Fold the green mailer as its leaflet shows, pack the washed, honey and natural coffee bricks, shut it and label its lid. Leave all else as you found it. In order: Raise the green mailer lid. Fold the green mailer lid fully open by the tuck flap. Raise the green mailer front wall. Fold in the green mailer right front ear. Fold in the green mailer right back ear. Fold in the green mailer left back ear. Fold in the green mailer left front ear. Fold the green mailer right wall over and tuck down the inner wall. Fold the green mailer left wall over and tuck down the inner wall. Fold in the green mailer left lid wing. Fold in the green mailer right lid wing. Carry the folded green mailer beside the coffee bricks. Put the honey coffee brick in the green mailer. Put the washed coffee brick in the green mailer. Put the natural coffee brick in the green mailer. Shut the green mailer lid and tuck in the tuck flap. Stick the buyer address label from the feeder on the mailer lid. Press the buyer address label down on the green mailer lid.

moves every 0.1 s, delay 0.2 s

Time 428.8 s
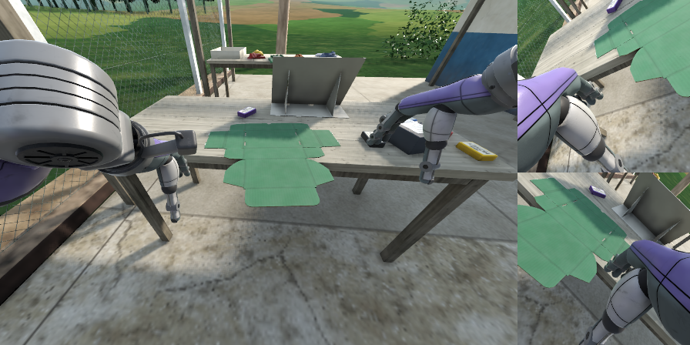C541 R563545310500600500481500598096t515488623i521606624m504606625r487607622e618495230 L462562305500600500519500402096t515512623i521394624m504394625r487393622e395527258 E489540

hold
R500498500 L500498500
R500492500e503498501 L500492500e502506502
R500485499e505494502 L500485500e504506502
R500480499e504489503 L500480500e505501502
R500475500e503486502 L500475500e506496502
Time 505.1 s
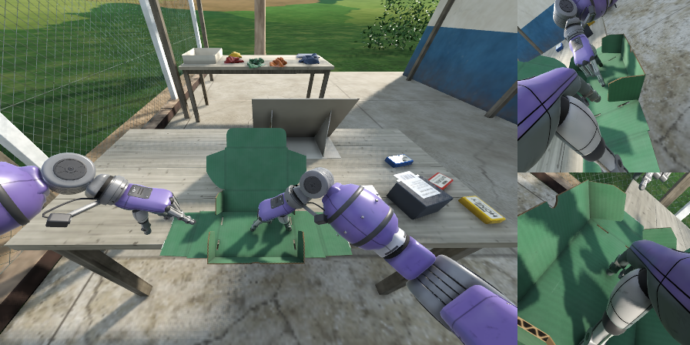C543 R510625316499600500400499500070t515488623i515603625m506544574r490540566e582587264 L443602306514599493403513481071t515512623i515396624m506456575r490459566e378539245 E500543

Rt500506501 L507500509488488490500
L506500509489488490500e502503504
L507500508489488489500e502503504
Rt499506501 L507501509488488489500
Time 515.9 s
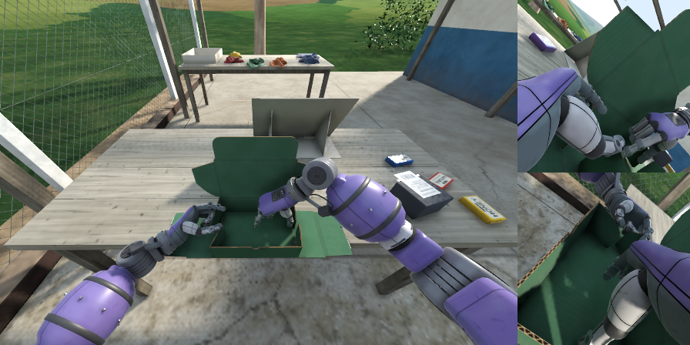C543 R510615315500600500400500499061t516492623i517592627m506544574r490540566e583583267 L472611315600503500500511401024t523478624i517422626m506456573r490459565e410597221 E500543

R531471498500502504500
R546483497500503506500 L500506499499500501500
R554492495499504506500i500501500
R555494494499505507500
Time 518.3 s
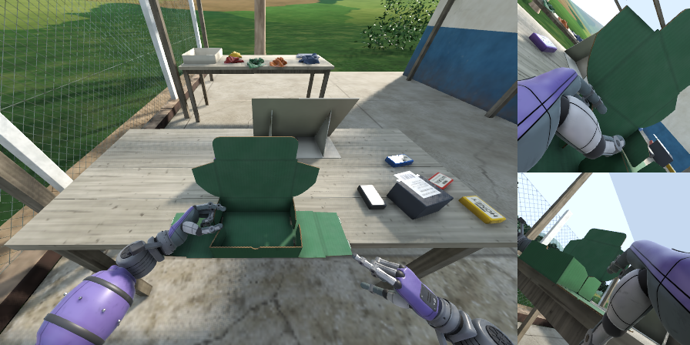C543 R566624283434547559464412530072t515488623i516606624m506544574r490540566e578598190 L472611315600503501500511401024t523478624i517422626m506456573r490459565e409597221 E500543

R498542504503503503500
R499539504502502502500
R499525503500502501500
R499510502
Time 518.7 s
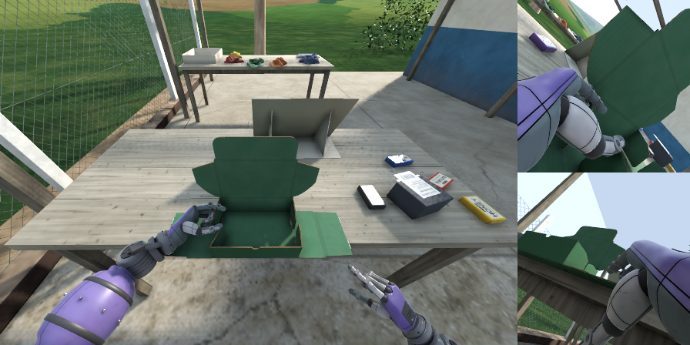C543 R567641283435535568476406525072t515488623i516606624m506544574r490540566e573604201 L472611315600503501500511401024t523478624i517422626m506456573r490459565e410597221 E500543

hold
hold
hold
hold
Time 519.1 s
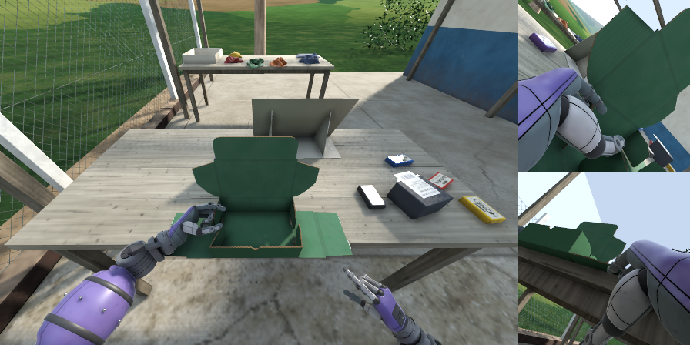C543 R566648284436534569477406525072t515488623i516606624m506544574r490540566e573605207 L472611315600503501500511401024t523478624i517422626m506456573r490459565e410597221 E500543

R500500499
hold
hold
hold
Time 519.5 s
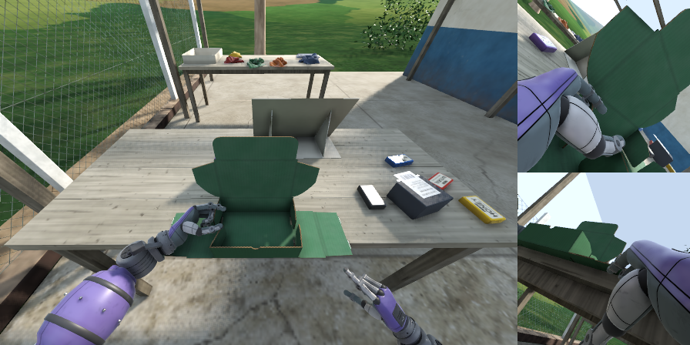C543 R567648284436534569477406525072t515488623i516606624m506544574r490540566e573605207 L472611315600503501500511401024t523478624i517422626m506456573r490459565e410597221 E500543

R499499512
R499499525
R499499531
R499498529
R500495518
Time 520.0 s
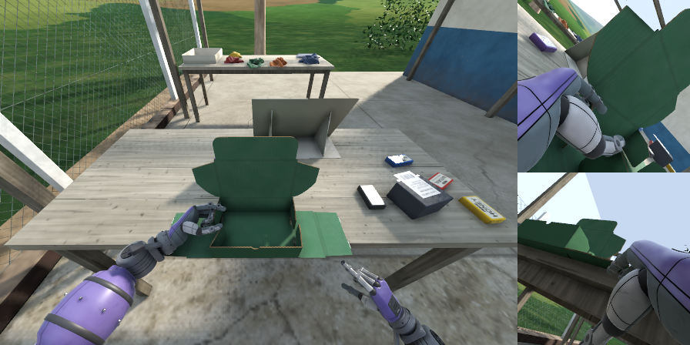C543 R566647290436534569477406525072t515488623i516606624m506544574r490540566e573605211 L472611315600503501500511401024t523478624i517422626m506456573r490459565e410597221 E500543

R500493506
R500494500
hold
hold
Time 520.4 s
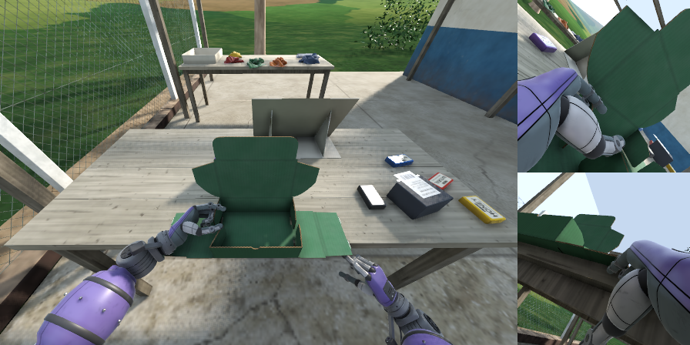C543 R566645296436534569477406525072t515488623i516606624m506544574r490540566e573606216 L472611315600503501500511401024t523478624i517422626m506456573r490459565e410597221 E500543

hold
R501485502499497499500t500511502i500495502
R501469503498494497500t500517502i500490502e510495480
R499462503497493497500t500516501i500489501e513493477
R495463502497494497500t500512500i500488500e511492481
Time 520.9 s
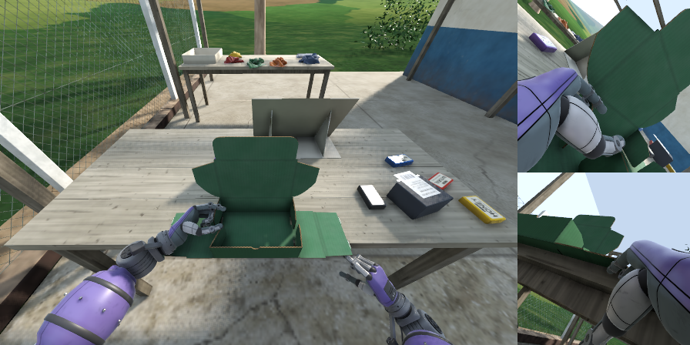C543 R566643296435535568476406525070t515489623i516605624m506544574r490540566e573605213 L472611315600503501500511401024t523478624i517422626m506456573r490459565e410597221 E500543

R492463503497494497500t500510500i500490500e511492484
R490465503497493497500i500489500
R489470504497492497500t500508500i500489500
R489474506497491496500t500504500i500491500
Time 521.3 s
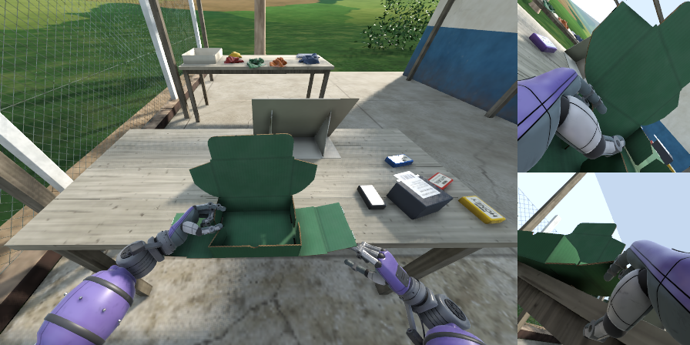C543 R565627297431542559468409527043t515508625i516589626m506544574r490540566e579602205 L472611315600503501500511401024t523478624i517422626m506456573r490459565e410597221 E500543

R489478507497490495500
R489480508497489494500t500502500i499498500
R489481509497489494500t500503500
R488483508497489495500t500498500
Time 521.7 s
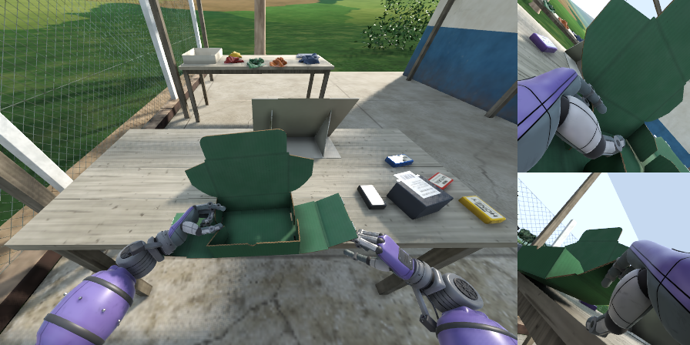C543 R560616298427549548460413527031t515514625i516576626m506544574r490540566e585599205 L472611315600503501500511401024t523478624i517421626m506456573r490459565e410597221 E500543

R486486509499489498500t500502500
R484490511501488502500
R483492511501488504500
R482493511501488505500
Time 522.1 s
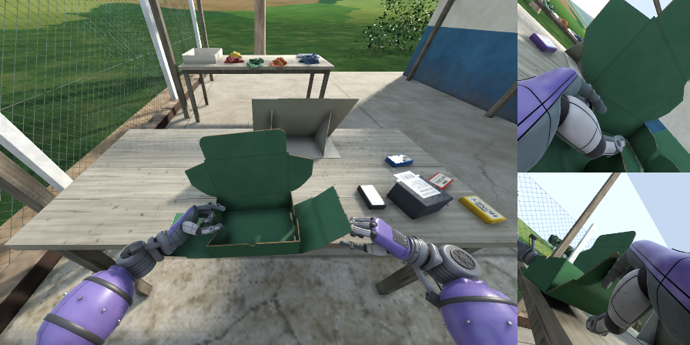C543 R554609301424555534450416522029t515515625i515575626m506544574r490540566e592596212 L472611315600503501500511401025t524479624i517421626m506456573r490459565e409597221 E500543

R482495511501488505500
R483496510501489504500i500502500e496500528
R489497507501493502500
hold
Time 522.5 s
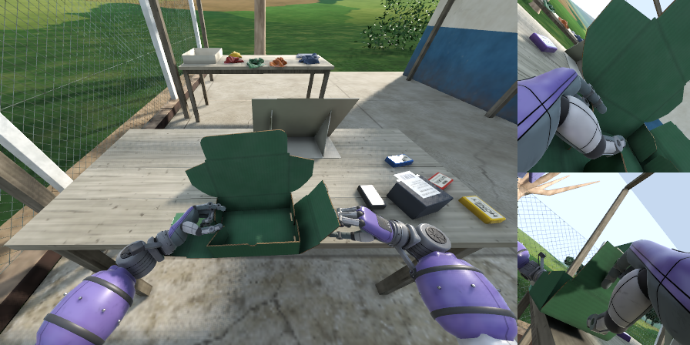C543 R547605305415549520453413512027t515517625i515575626m506544574r490540566e590598225 L472611315600503501500511401025t524479624i517421626m506456573r490459565e409597221 E500543

Ri500503500
hold
R498501501500500501500
R492502504500496504500
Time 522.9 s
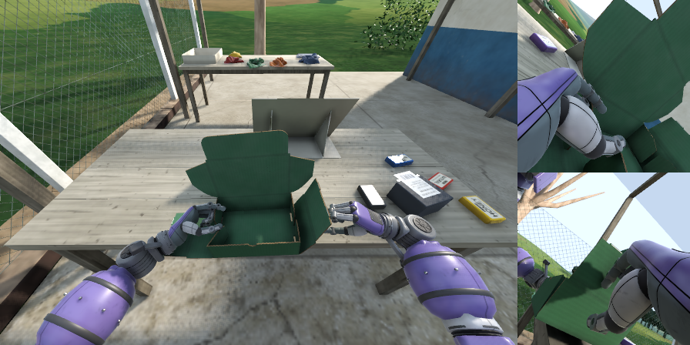C543 R544604307413547515454412508027t515517625i515575625m506544574r490540566e590597230 L472611315600503501500511401025t524479624i517421626m506456573r490459565e409597221 E500543

R485503508500491507500
R481503510501489509500i499503500
R480503510501489508500 L499506499
R477502506500493505500
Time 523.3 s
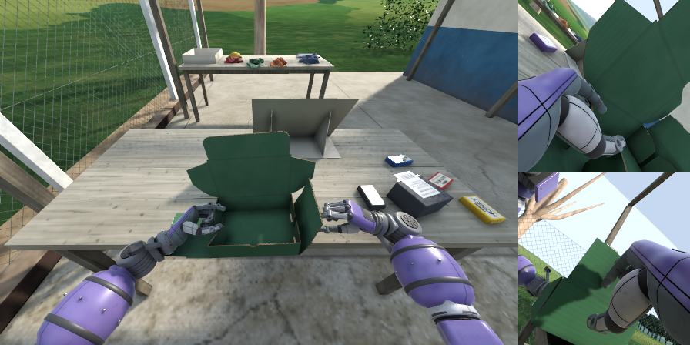C543 R540605308409540508460409504027t515517625i515576625m506544574r490540566e587598235 L472611315600503501500511401025t524479624i517421626m506456573r490459565e409597221 E500543

R477501503500497501500
R483500501500499494500
R490500501500500487500i500501500
R493501500500501483500
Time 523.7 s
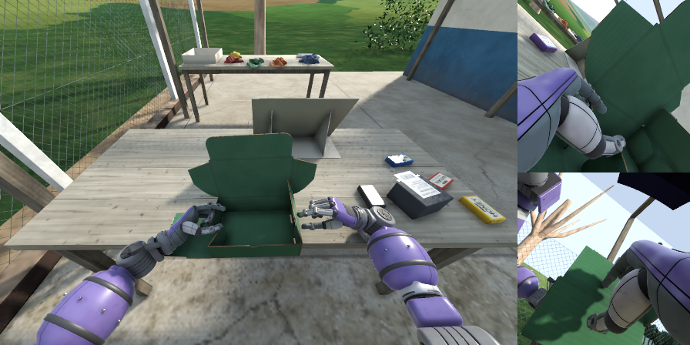C543 R531605310406535500465406500028t515517625i515578625m506544574r490540566e580599243 L472611315600503501500511401025t524479624i517421626m506456573r490459565e409597221 E500543

R493501500500501482500i500500499
R494500500500500482500i500499500e517491498
R494500501500500483500e516490500
R494501501500500483500e514491501
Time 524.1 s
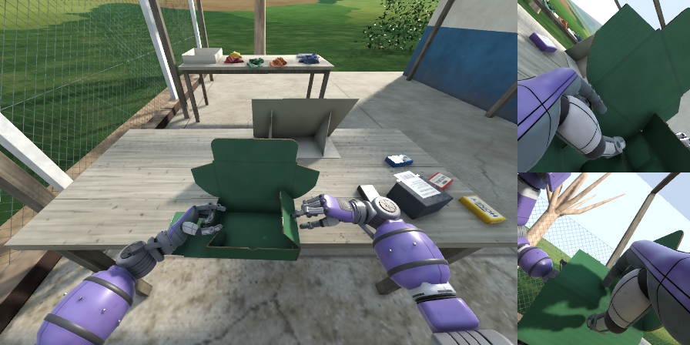C543 R529606310417556500444417500028t515517625i515578625m506544574r490540566e584598242 L472611315600503501500511401026t523480624i517421626m506456573r490459565e409597221 E500543

R494502501500500483500
R494502500500500483500i500498500
R495502500500501483500i500497500
R495503500500501484500
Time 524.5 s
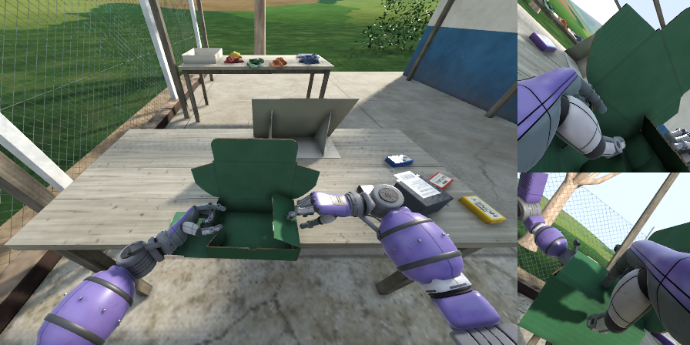C543 R527607310433574500426433500028t515517625i515578625m506544574r490540566e590594243 L472611315600503500500511401026t523480624i517421626m506456573r490459565e410597221 E500543

R495503501500500483500i501497500
R494503501500500483500i501496500
R495503501500500483500
R495504500500500484500
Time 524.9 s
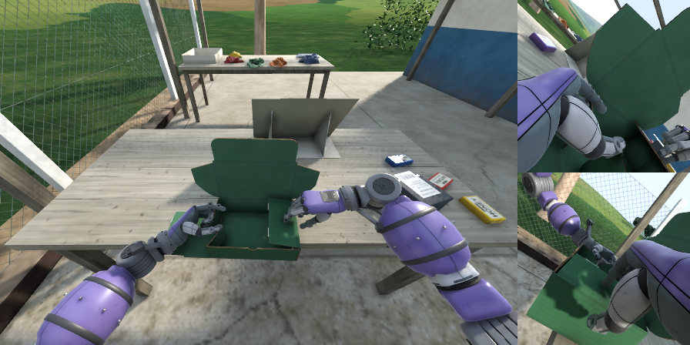C543 R526608310453589500411453500028t515517625i515577625m506544574r490540566e594590246 L472611315600503500500511401026t523480624i517421626m506456573r490459565e409597221 E500543

R495504500500500483500
R495507500500500483500
R496509501500499483500
R496510501499500484500i500500501
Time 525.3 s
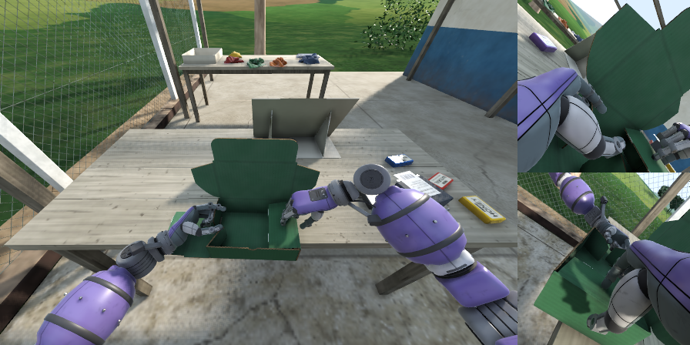C543 R525610310476597500403476500027t515517625i515575625m506544574r490540566e595586251 L472611315600503500500511401026t523480624i517421626m506456573r490459565e409597221 E500543

R496510500500500484500
R497510500500500483500
R497511500500500483500i500499500
R497511501500500483500
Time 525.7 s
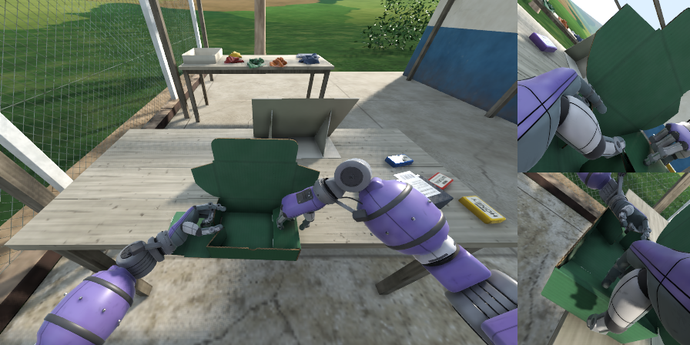C543 R524614310500600500400500500027t515517625i515576626m506544574r490540566e593584257 L472611315600503500500511401026t523480624i517421626m506456573r490459565e410597221 E500543

R498509501500500484500
R499505501500500490500
Ri500499499
hold
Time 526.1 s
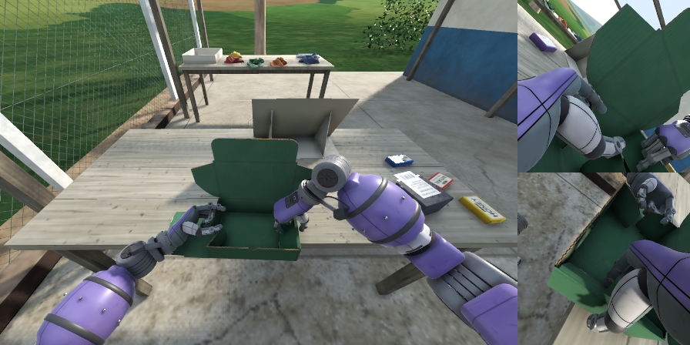C543 R524617310523597500403523500027t515517625i515576626m506544574r490540566e588583264 L472611315600503500500511401026t523480624i517421626m506456573r490459565e410597221 E500543

hold
hold
R501501500500500499500t500505500i499500500
R502501500500500498500t500506500i500500501
R502501501500500497500
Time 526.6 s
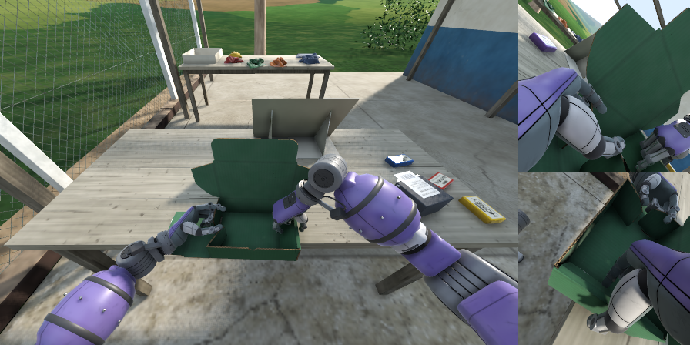C543 R524617310524597500403524500028t515517625i515577625m506544574r490540566e587582265 L472611315600503500500511401026t523480624i517421626m506456573r490459565e410597221 E500543

R501501501500500496500t500505500i501500500
R501501500500500496500t500505500
R501501500500500497500
Rt500505500i500499500
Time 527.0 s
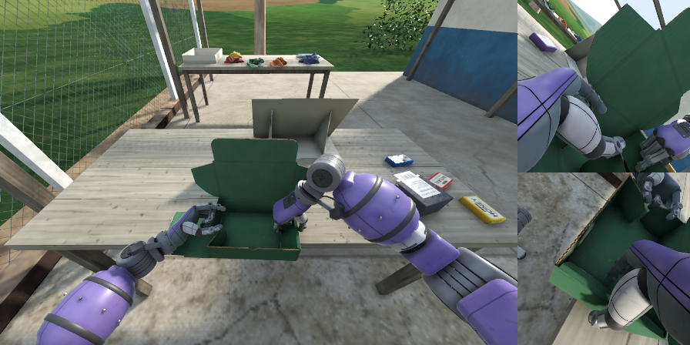C543 R525617310528596500404528500022t515523625i515578626m506544574r490540566e587582265 L472611315600503500500511401026t523480624i517421626m506456573r490459565e410597221 E500543

R502501501t500505500i500500501
Ri500500501
R502501500t500504500i500499500
R502501500t500504500
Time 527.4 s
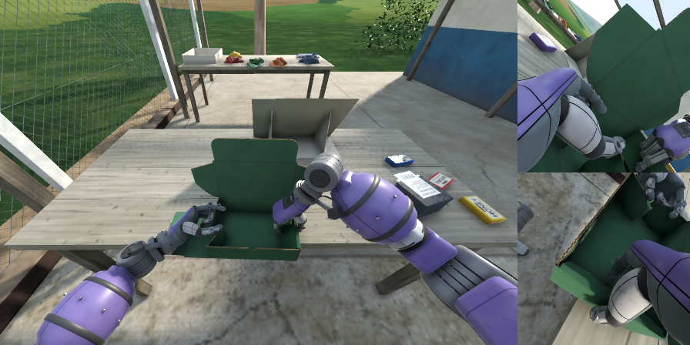C543 R525617310530595500405530500017t515529625i515579625m506544574r490540566e586582266 L472611315600503500500511401026t523480624i517421626m506456573r490459565e410597221 E500543

R503501500499500499500t499504500
Rt499504500i500499500
R503501501t499505500i500499500
R503501501t502514495i502484498m500499499r500500499
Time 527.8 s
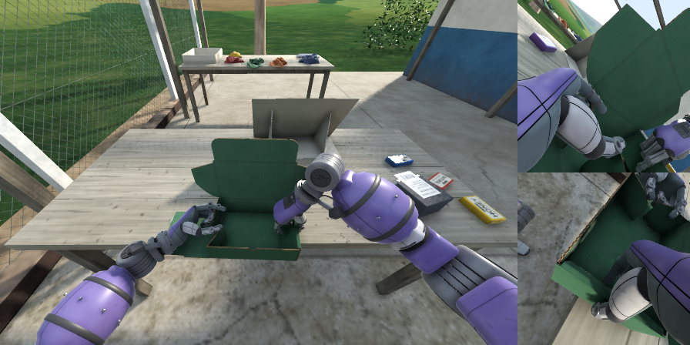C543 R526617310531595500405531500014t515534625i515580626m506545574r490540566e587582266 L472611315600503500500511401026t523480624i517421626m506456573r490459565e410597221 E500543

Rt504529486i504468492m500500497r500500497
R504502501t506539476i506458484
Ri505464486m500500497r500500497
Rt505539477i505463485m500500497r500500497
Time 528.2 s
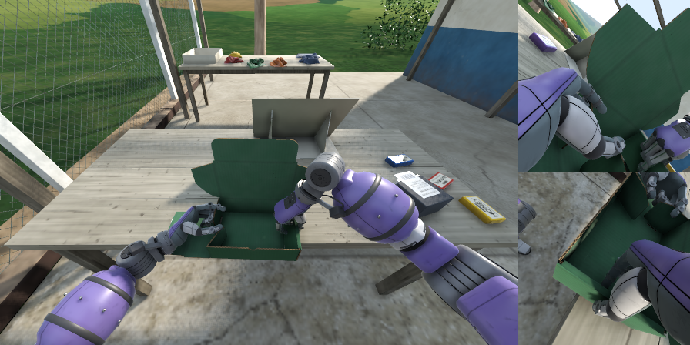C543 R527617310531595500405531500006t515538624i516573625m506546573r490540564e587581266 L472611315600503500500511401026t523480624i517421626m506457573r490459565e410597221 E500543

R503500501i506467487m500500497r500501497
Rt506539477i505472489m500500497
Rt506538476i503481492r500501498
Rm500500497r500501498
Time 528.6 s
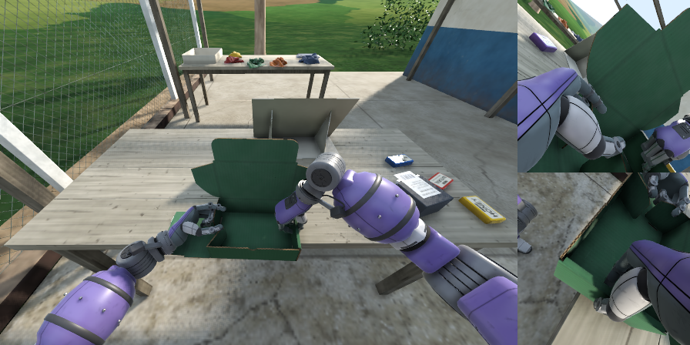C543 R527617310532595500405532499000t516541623i517559622m506547571r490543560e587581266 L472611315600503500500511401026t523480624i517421626m506457573r490459565e410597221 E500543

Rm500500497r500501498
R501501500t505537477r500500498
hold
hold
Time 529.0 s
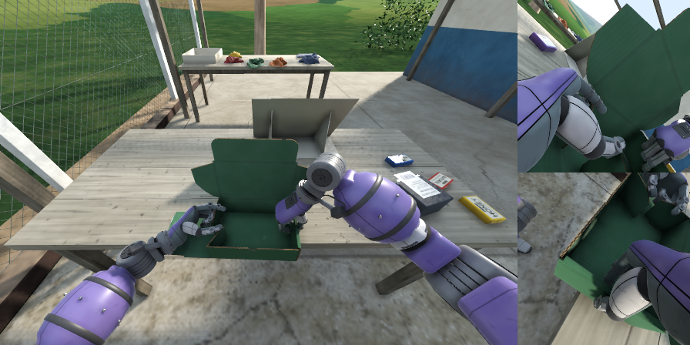C543 R528617310531595500405531500000t516542622i518561622m506549569r490544558e587581266 L472611315600503500500511401026t523480624i517421626m506457573r490459565e410597221 E500543

R498499500500500507500t504529485i500485495m500499498r500500499
R496497500500500514500t503524488i499490497
R496495500500500519500t503521490i499494498
R497495501500500520500t503520491i500498499m500499498
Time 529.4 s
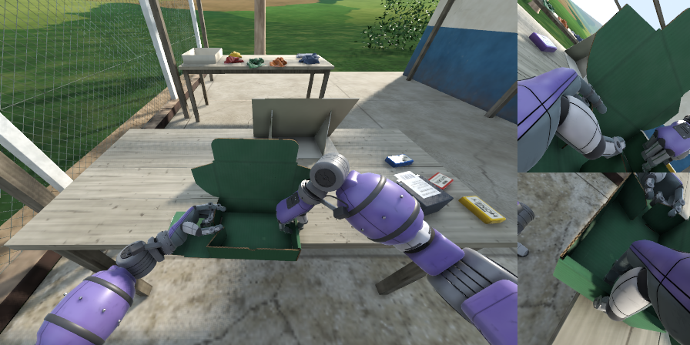C543 R527617310526597500403526500000t516541623i517560622m506550569r490543556e588581265 L472611315600503500500511401026t523480624i517421626m506457573r490459565e410597221 E500543

R499496501500500520500t503520492i500502501m500498498
R501499501500501520500t503520492i500503501
R501503501500501515500t502521492i500502501
R501506501500501509500
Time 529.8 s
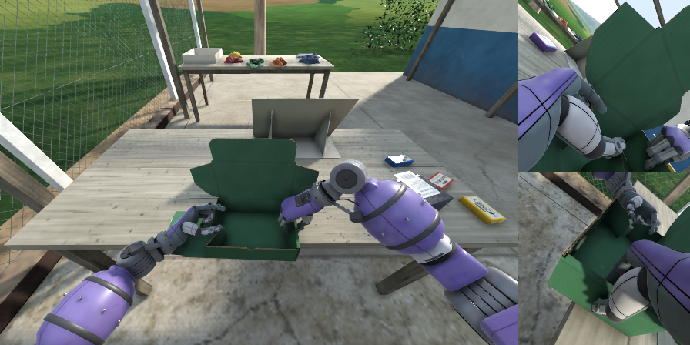C543 R526616310499600500400499499006t517535625i516562623m506552572r490543556e592584258 L472611315600503501500511401027t523481624i517421626m506456573r490459565e409597221 E500543

R501508501500501505500t502523492
R501510501t502523492
Ri500499500
Rt500522492i501495498
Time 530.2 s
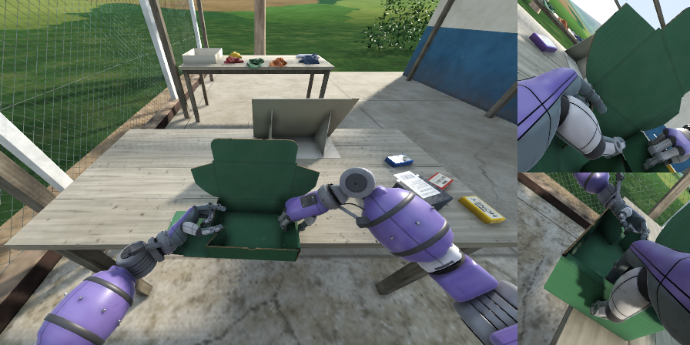C543 R525617310489599501401489500010t517533625i516564624m506553571r490543556e594585254 L472611315600503501500511401027t523480624i517421626m506456573r490459565e410597221 E500543

hold
hold
R501509501t500521493i500497499
hold
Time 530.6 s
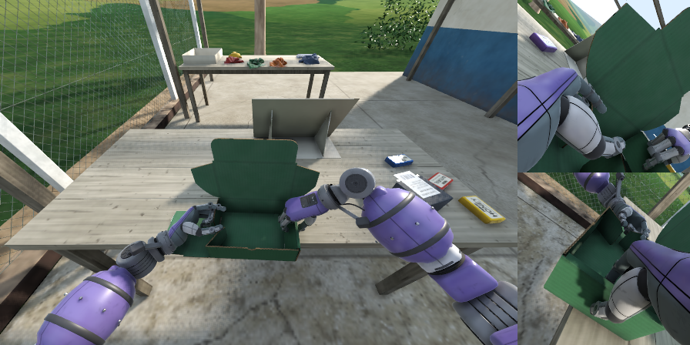C543 R525617310489599501401489500010t517533625i517563623m506553571r490544556e594585254 L472611315600503501500511401027t523480624i517421626m506456573r490459565e410597221 E500543

Rt501526490i501493498
R501505501t503538482i503480493r500499501
R501502501498500501500t505544476i504474488
R500500501499500498500t505545475
R499498501499501495500t505545473i501487493r500500499
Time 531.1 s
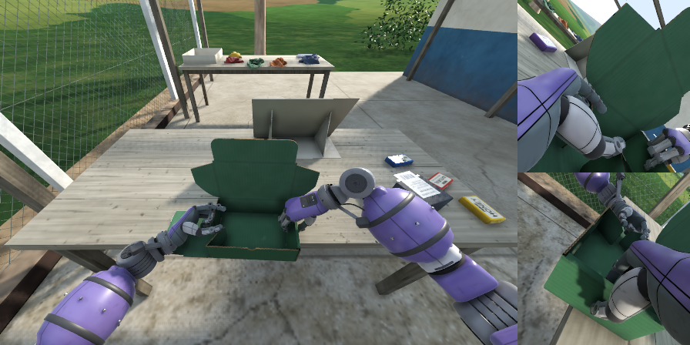C543 R525617310490599501401490500006t517534625i518557622m506554571r490543556e594585254 L472611315600503501500511401027t523480624i517421626m506456573r490459565e410597221 E500543

R498498501499501491500t505545474
R498498501500501487500t505544474
R497500501500500486500t505542475i503486493
R497502501500500485500i503485493
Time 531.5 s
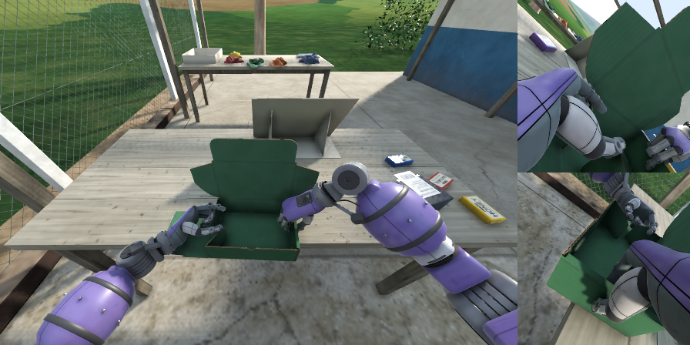C543 R526616310503600500400503500001t517537624i517555621m506552571r490543556e593584257 L472611315600503501500511401027t523481624i517421626m506456573r490459565e409597221 E500543

R497503501500501486500t505540476
R496503500500501487500i503483492
R497502500500500491500
R498502500500500495500m500499498
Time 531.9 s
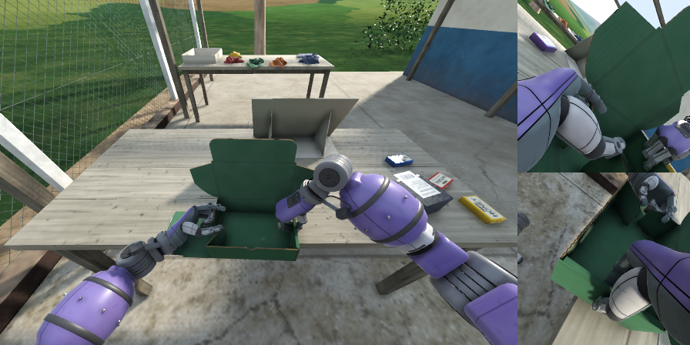C543 R526617310524597500403524500000t517539624i517557621m506549569r490543555e589582264 L472611315600503501500511401027t523481624i517421626m506456573r490459565e409597221 E500543

hold
hold
Ri498481492m500499499
R499501500499499501500t502536479i498484493
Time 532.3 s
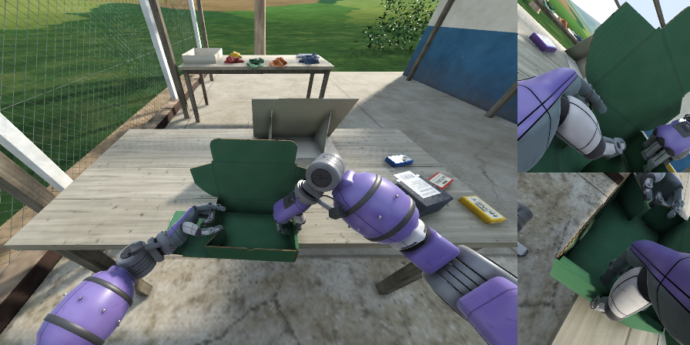C543 R526617311529596500404529501000t520539624i522557621m506549567r490543555e587581266 L472611315600503501500511401028t523481624i517421626m506456573r490459565e409597221 E500543

R501500499499499507500t501535480i497485494
R502498500499499513500t501534481i497486495
R502496500500500516500t502533482i499488496
R503496501500500519500i501490496
R503498501500500520500t503534482i501491496m500498500
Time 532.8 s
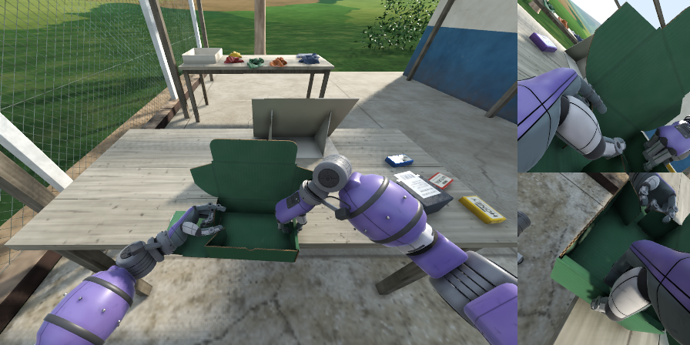C543 R526617310520598500402520500000t518538624i518556621m506550567r490543555e589582263 L472611315600503501500511401028t523481624i517421626m506456573r490459565e410597221 E500543

R504500502500501518500i501493497m500497500
R503503502500502513500i501495498
R503506502500502509500
R503509501i501496499
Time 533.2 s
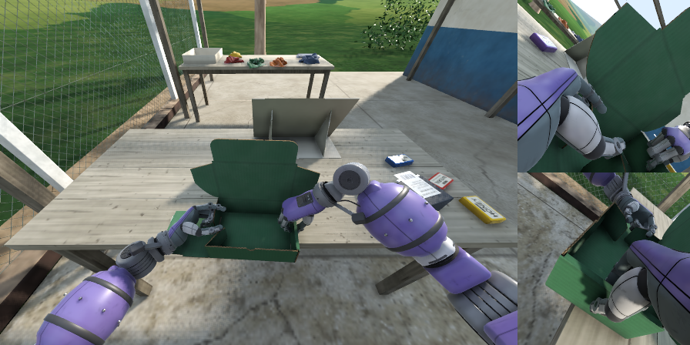C543 R525616310496600500400496499003t519535625i517554621m506553570r490543555e593584256 L472611315600503501500511401027t523481624i517421626m506456573r490459565e410597221 E500543

R503511501
hold
Rt501536483i501491495
hold
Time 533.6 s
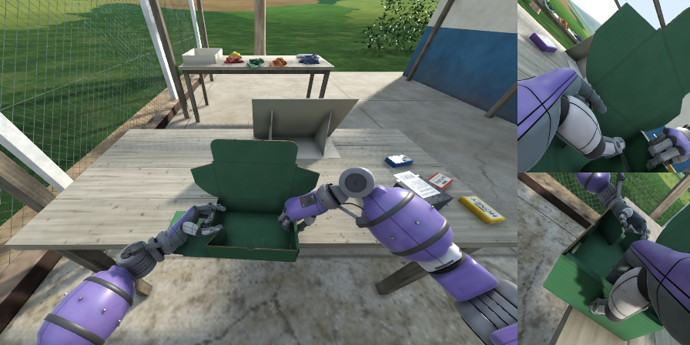C543 R525616311490599501401490499004t519534625i518554621m505554570r490543555e594585254 L472611315600503501500511401027t522480624i517421626m506456573r490459565e410597221 E500543

hold
R502511501t500534484i501494497
Rt500530487i501498499
R502512501t499528489i500501500
Rt499526490i500502501
Rt499524491i500503501
Rt499524491i500503501
R502512501t499523492i500503501
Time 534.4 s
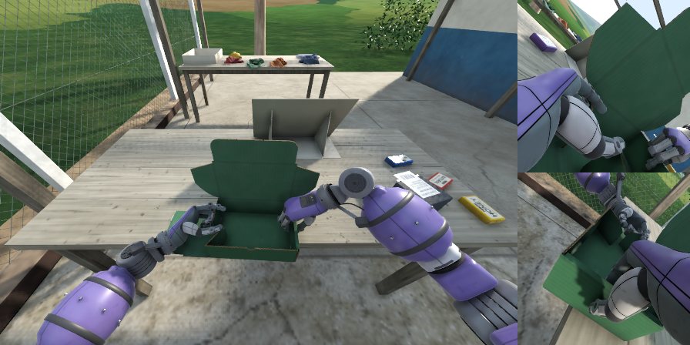C543 R525617311489599501401489499006t519533625i517555621m505553570r490543555e594585254 L472611315600503501500511401027t522480624i517421626m506456573r490459565e410597221 E500543

Rt499523492i500503501
Rt499522492
Ri499502500
hold
hold
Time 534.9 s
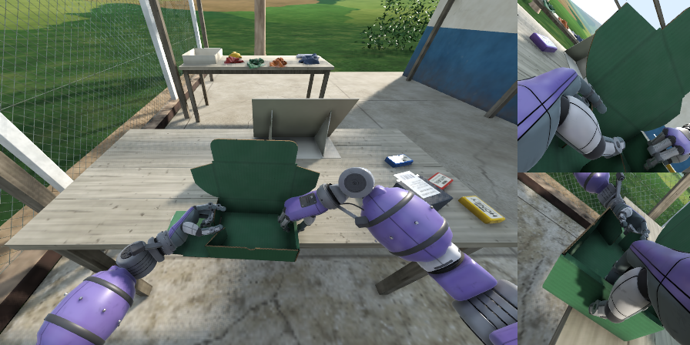C543 R525617311489599501401489499008t519533625i517559622m505553570r490543555e594585254 L472611315600503501500511401027t522480624i517421626m506456573r490459565e410597221 E500543

hold
hold
hold
Rt498522493
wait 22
R503507501t500532486i501491497m501495499r500500501
R503503500t503544476i504479490
R503501501499501500500t503544475i504479490
R502501501499501499500t503548474i503481490m500496498
hold
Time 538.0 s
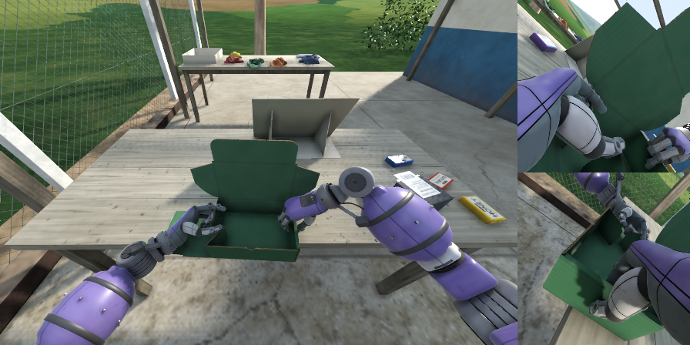C543 R525616310490599501401490500004t518534625i517553620m506553570r490543556e594585254 L472611315600503501500511401027t523480624i517421626m506456573r490459565e410597221 E500543

R502501501500501501500r500500499
Ri502480489
hold
hold
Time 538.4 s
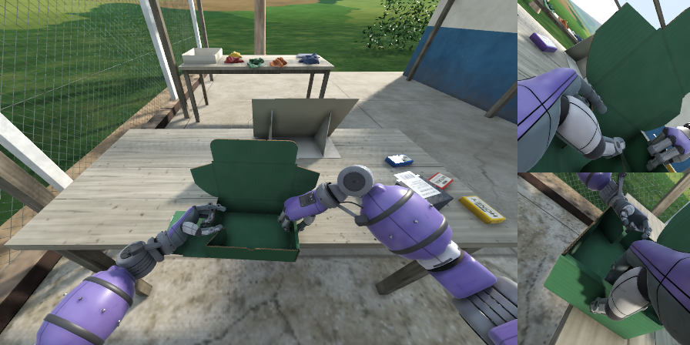C543 R525616310493600501400493500003t519536625i519554621m506554571r490543556e594584255 L472611315600503501500511401027t522481624i517421626m506456573r490459565e410597221 E500543

Lt493507500i498498500
Lt493508500i498497500m500500501r500500501
Lt493509500i498496500
Lt492510500i498496499
Lt490511500i497496499m500500501
Lt489513500i497495499
Lt487515499i496495499
Lt486516499
Lt485517499
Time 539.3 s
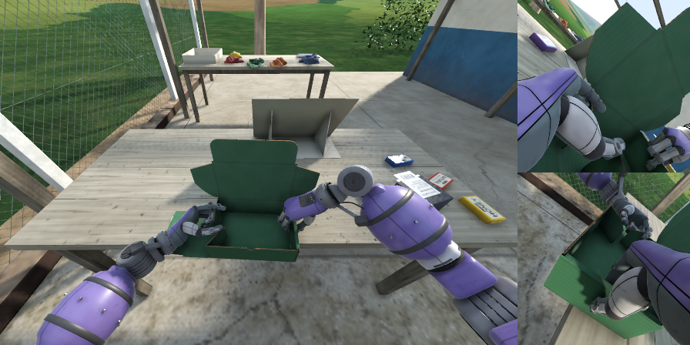C543 R525616310493600501400493500003t519536625i518554621m506554571r490543555e594584255 L472611315600503501500511401029t522481624i517419625m506457574r490459566e410597221 E500543

Lt483518499i496496500
Lt482519498
Lt481520498
Rt504546474 Lt480520497
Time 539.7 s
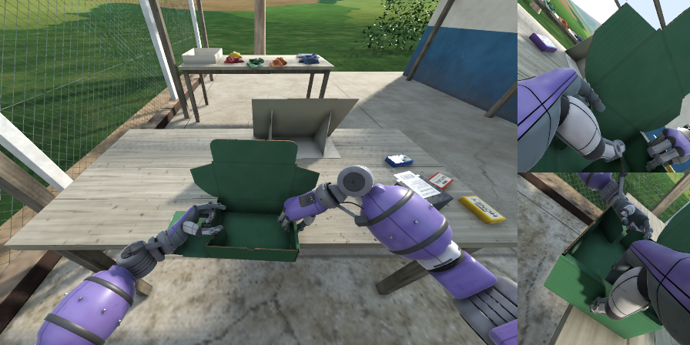C543 R525616310493600501400493500003t519536625i518554621m506554571r490543555e594584255 L473611315600503501501510401032t521484624i515417625m506457574r490459566e410597221 E500543

Lt486514498i499498499
R502505501499501504500 Lt493502499i501504499m500500499r500500499
R502508501499501505500 Lt495496499i501509499m500500497r500500497
R501511500 Lt495495500i500510500
